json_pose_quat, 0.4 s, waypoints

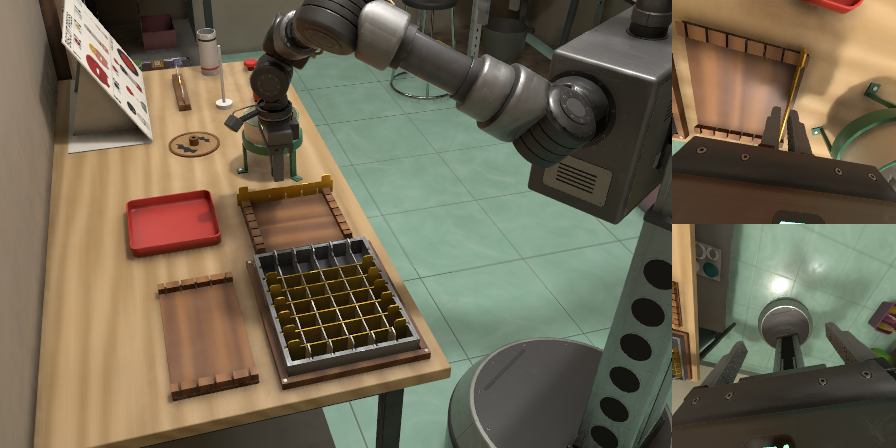R 380 -73 333, 0 0 -100, 0 -100 0, 110. L 562 398 76, 0 0 -100, 86 -52 0, 11. Camera -356 1222 826, 55 -60 -58, -73 -68 0
{"right": {"position": [0.380, -0.073, 0.333], "rotation": [0.000, 1.000, 0.000, 0.000], "gripper": 0.110}, "left": {"position": [0.562, 0.398, 0.076], "rotation": [0.000, 0.871, 0.491, -0.001], "gripper": 0.011}}

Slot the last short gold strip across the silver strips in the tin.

{"right": {"position": [0.380, -0.072, 0.333]}, "left": {"position": [0.570, 0.395, 0.026], "rotation": [0.002, 0.871, 0.491, 0.001]}}
